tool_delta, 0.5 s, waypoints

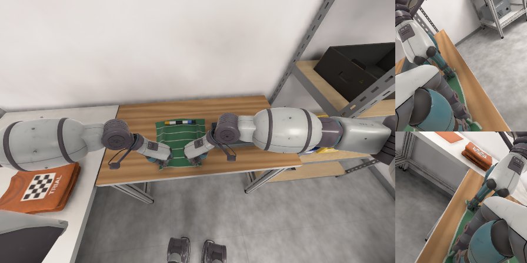R -9 611 258, -1 100 1, -100 -1 -8, 0, tips 20 48 154, 29 64 155, 5 60 154. L -157 611 247, 0 100 0, -100 0 -7, 0, tips 21 -46 155, 30 -63 155, 6 -60 155. Camera 1433, 0 82 57, 100 0 0

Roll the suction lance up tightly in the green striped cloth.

R491504468500500500500t503520493i499486495m501495498 L492498469500500500500t502477492i499514495m500505498
